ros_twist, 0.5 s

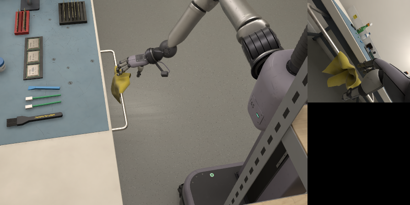R 437 -425 747, 34 -15 -93, 94 1 34, 74, tips 13 -3 105, 19 84 106, 3 83 107, -12 83 105. Camera 575 521 1783, -16 -60 -79, -98 20 5

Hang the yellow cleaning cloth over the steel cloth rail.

twist: {linear: {x: -0.024, y: -0.004, z: 0.066}, angular: {x: 0.00, y: 0.00, z: 0.00}}
gripper: {position: 0.081}
thumb: {thumb_x: 0.000, thumb_y: 0.000, thumb_z: 0.000}
index: {index_x: -0.003, index_y: 0.003, index_z: -0.001}
middle: {middle_x: 0.000, middle_y: 0.006, middle_z: -0.002}
ring: {ring_x: 0.001, ring_y: 0.009, ring_z: -0.002}
